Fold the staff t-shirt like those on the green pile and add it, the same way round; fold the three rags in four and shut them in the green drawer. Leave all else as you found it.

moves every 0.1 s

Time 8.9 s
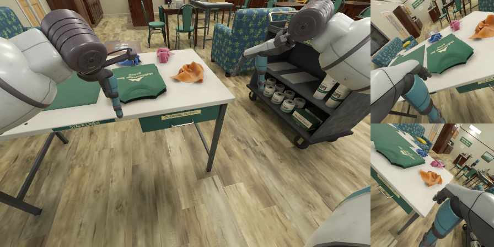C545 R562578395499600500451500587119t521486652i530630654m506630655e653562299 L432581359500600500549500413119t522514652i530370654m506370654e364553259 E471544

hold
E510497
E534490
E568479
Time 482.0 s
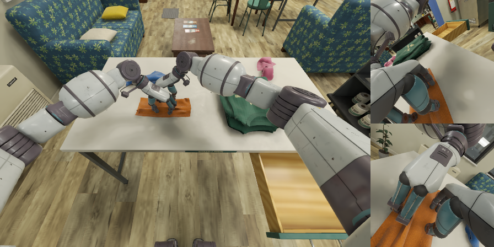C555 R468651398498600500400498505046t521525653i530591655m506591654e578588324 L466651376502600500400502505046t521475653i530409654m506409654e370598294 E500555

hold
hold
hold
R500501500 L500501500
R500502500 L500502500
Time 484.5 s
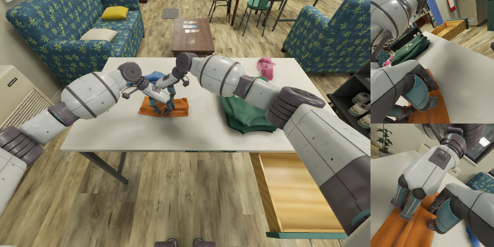C555 R468652398498600500400498505014t521538653i530570655m506574654e577589325 L466653376502600500400502506021t521465653i530421654m506425655e371599295 E500555

Rt500506500i500493500m500495500 Lt501495500i500504501m500506500
R500504501m500495500 Lt501495500m500506500
Rt501505500i500493499m500495500 L500504500t501495500i500505500m500506500
Rt501502500i500493499m500495500 Lt500495500i500507500m500506500
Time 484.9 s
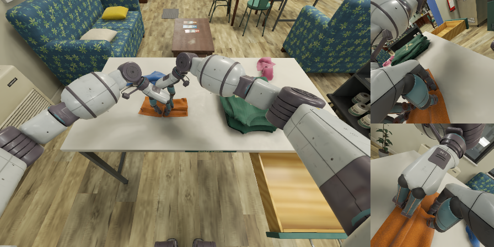C555 R468652398498600500400498505007t521540654i530566656m506569655e577589325 L466653376502600500400502506012t521461653i530425655m506431655e371599295 E500555

Rm500495500 Lt500495500i500507500m500506500
Rt500501499m500495500 L500505501t501494500i500506500m500506500
Rm500494499 Lt501494500i500507499m500506499
Rt500507498i500498499m500499499 Lt501498500i500507499
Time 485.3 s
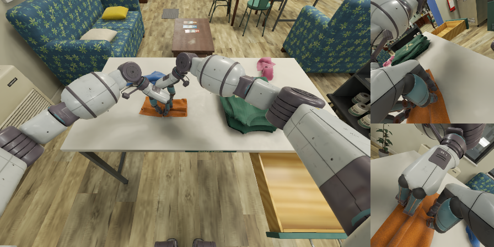C555 R467652398498600501400498505003t521538654i530560654m505564655e577589325 L466653376502600500400502506002t521457654i530433655m505436656e371599295 E500555

Rt501514497i499494498m501498498 L500505500i500507499m500503499
Rt502520495i499491497m501497498 L500505500t501490498i500505498m501505498
Rt502522494i499491496m501495498 Lt502483495i499508496m501507497
Lt503477493i499512495m501508496
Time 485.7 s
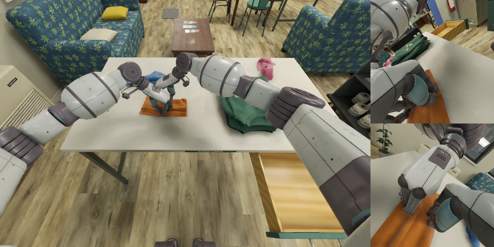C555 R467652398498600500400498505001t521540654i529559654m506564654e577589325 L466653376502600500400502506000t520458654i530438655m506437656e371599295 E500555

hold
hold
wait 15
R500506500
hold
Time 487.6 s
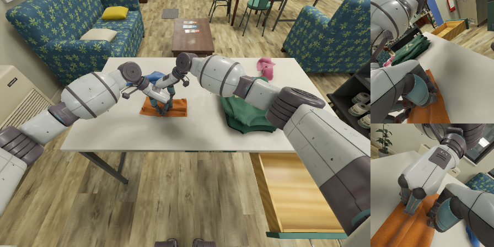C555 R467652398498600501400498505001t520540654i529559653m506564654e577589325 L466653376502600500400502506000t520458654i530438654m505437656e371599295 E500555

hold
R501505501 L499504500
R501501501 L499500500
R501496501 L500495500
R500490501 L500488501i499510496
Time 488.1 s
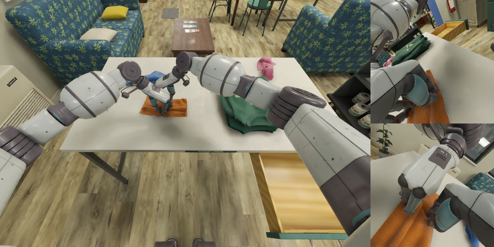C555 R468651398498600500400498505000t520541654i529559653m507562653e578588324 L466651375502600500400502506000t520458654i530439654m505437656e371598294 E500555

R500484500 L500483500
R500481500 L499481500
R501482499 L500481499
R500485500 L500483500
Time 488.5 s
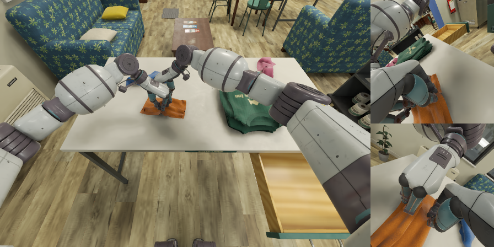C555 R468643398498600500400498505000t520541654i529559653m507562653e579585325 L466643376502600500400502506000t520458654i530439654m505437656e369596295 E500555

R500487501 L500486500
R500490500 L500490500
R500493500 L500493500
R500497500
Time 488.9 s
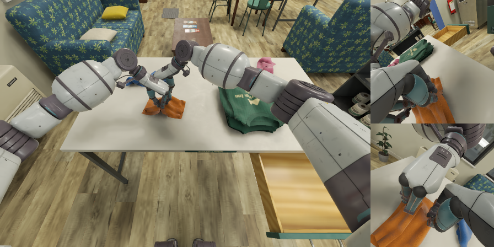C555 R467639398498600500400498505000t520541654i529559653m507562653e580584326 L466639376502600500400502506000t520458654i530439654m505437656e369594296 E500555

L500499500
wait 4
R500501500
Re502498500
hold
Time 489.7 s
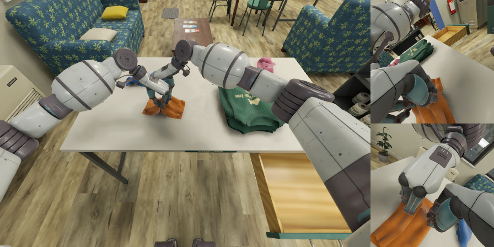C555 R467639398498600500400498505000t520541654i529559653m507562653e580583326 L466639376502600500400502506000t520458654i530439654m505437656e369594296 E500555

hold
hold
R500500500 L500499500
R500493500 L500492500
R500484500 L500483500
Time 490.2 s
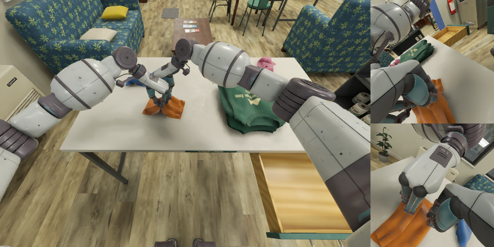C555 R467636398498600500400498505000t520541654i529559653m507562653e580582326 L466637376502600500400502506000t520458654i530439654m505437656e369594296 E500555

R501474499500501500500 L500473499500499500500e496487504
R501468499 L500468498e495485505
R500465499 L500464497e496485506
R500467496 L501466495e497487505
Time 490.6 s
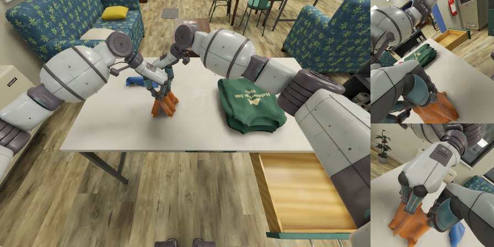C555 R468623397498600500400498506000t520541654i529559653m507562653e582577328 L466623375502600500400502505000t520458654i530439654m505438656e367588298 E500555

R502469490 L503469490
R505473481 L505473481
R508479473e522492495 L507479473
R508482470e524492494 L508482469
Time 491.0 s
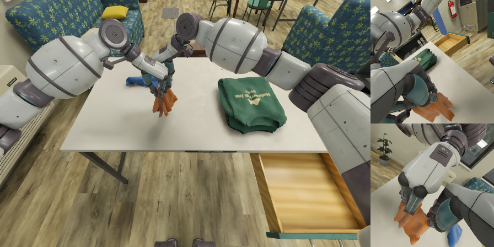C555 R470612388498600501400498506000t520541654i529559653m507562653e589572327 L469612366502600500400502505000t520458654i530439654m505438656e364585297 E500555

R508488468e523496492 L509488468
R509492467499499500500e523499490 L509491467499499500500
R509493467e522499490 L509493467
R509494466499498500500e521500490 L510494466499499500500
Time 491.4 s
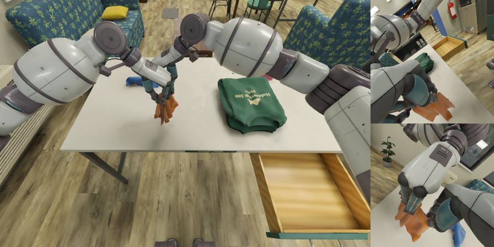C555 R474608374498600501400498505000t520541654i529559653m507562653e599570323 L472608352502600500400502504000t520458654i530439654m505438656e360583293 E500555

R509495465e520501490 L511495466499498500500
R509496465499498500500e520500489 L510495466
R509497465e519501489 L510497466500499499500
R509498467499498500500e518500489 L510497467500499499500
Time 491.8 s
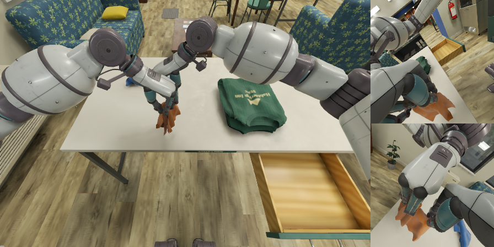C555 R478606360498600501400498503000t520541654i529559653m507562653e607570319 L477606337502600501400502502000t520458654i529439654m505438656e356583290 E500555

R508499470 L510499469499499500500
R507499474499498500500 L509499474499499500500
R506500480 L506500480
R504500486 L504500487
